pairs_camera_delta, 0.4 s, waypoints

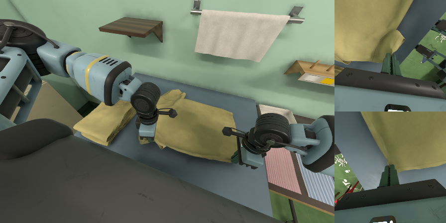R 273 193 450, -3 69 72, 33 -68 66, 3. L -68 112 465, -4 73 69, -3 68 -73, 3. Base. Head 20 52. Camera 524, 0 -62 -78

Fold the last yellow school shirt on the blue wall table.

R: position x=+6 y=-19 z=+3 rotation rx=-4.3 ry=-1.1 rz=+0.9 grip=-1 | L: position x=+12 y=-39 z=+3 rotation rx=-3.8 ry=+3.6 rz=+4.8 grip=-3 | base forward=+0 left=+0 turn_left=+0.0 | head pan=-0.1 tilt=-0.1
